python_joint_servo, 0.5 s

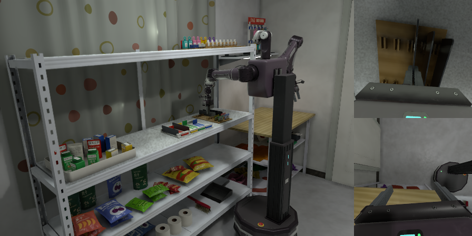R joints 9 137 -75 119 -37 14 78, 72 -591 126, -29 -9 -95, -20 98 -4, 110. L joints 88 4 -113 52 -70 12 142, 590 58 41, 0 0 -100, 3 -100 0, 3. Torso joints 934. Base. Camera -1055 1798 633, 74 -62 -26, -65 -76 -5
right.servo_j([0.158, 2.398, -1.315, 2.085, -0.651, 0.251, 1.363])
right.gripper.move(0.110)
left.servo_j([1.533, 0.078, -1.971, 0.906, -1.219, 0.209, 2.474])
left.gripper.move(0.003)
torso.move(0.934)
base.move(0.000, 0.000, 0.000)

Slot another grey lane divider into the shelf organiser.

right.servo_j([0.157, 2.390, -1.318, 2.082, -0.647, 0.246, 1.364])
left.servo_j([1.587, 0.099, -1.968, 0.960, -1.245, 0.230, 2.498])
left.gripper.move(0.000)
torso.move(0.937)
